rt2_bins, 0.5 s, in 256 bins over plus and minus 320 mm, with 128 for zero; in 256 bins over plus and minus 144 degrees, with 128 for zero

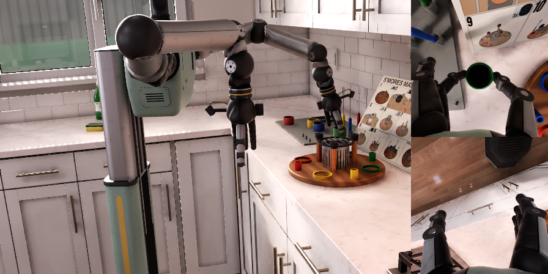R 338 -358 192, 0 0 -100, 0 100 0, 126, tips 0 -75 145, 23 74 147, 0 74 147, -23 74 147. L 660 326 76, 28 6 -96, 12 -99 -3, 45, tips 0 32 145, 23 -84 142, 0 -30 146, -23 -89 140. Base. Camera 455 -1612 573, -16 95 -26, 99 15 -7

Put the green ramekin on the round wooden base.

0 128 128 128 128 128 128 0 128 128 128 128 128 128 128 128 128 128 128 128 145 78 145 128 128 118 195 128 128 128 128 129 128 128 128 128 128 128 128 128 128 128
